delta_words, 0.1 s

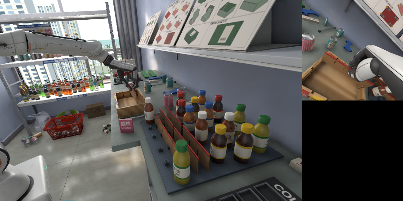R -139 263 850, 15 99 0, 94 -14 32, 0, tips 22 56 176, 34 75 177, 9 75 178, -14 61 79, -31 59 72. Base. Camera 1219, -3 39 92, 100 8 0

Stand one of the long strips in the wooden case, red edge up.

R right 1 down 5 tipaway 0 open 1t501522492i498491496m499489495r500500500l501500500 B500500500
